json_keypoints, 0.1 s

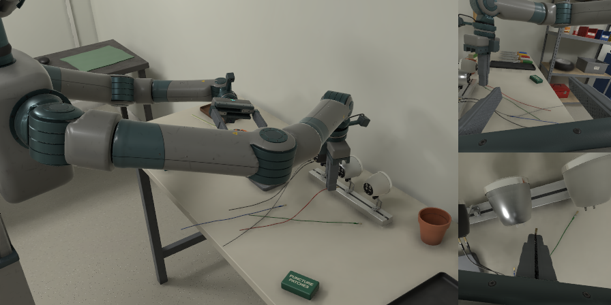R 742 -372 85, 4 7 -100, -49 -87 -8, 2. L 639 -127 200, -34 -93 -14, -91 29 30, 128. Camera -169 -1181 912, 50 71 -50, 79 -61 -7
{"right": {"points": [737.6, -379.7, 204.6, 747.8, -362.2, 85.8, 737.1, -381.5, 84.1]}, "left": {"points": [679.6, -15.6, 216.9, 571.4, -105.9, 221.9, 706.0, -148.3, 177.2]}}

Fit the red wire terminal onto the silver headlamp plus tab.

{"right": {"points": [737.8, -371.4, 217.0, 743.8, -352.8, 98.2, 737.7, -372.3, 96.6]}, "left": {"points": [679.6, -15.7, 217.0, 571.4, -106.0, 222.0, 706.0, -148.3, 177.2]}}
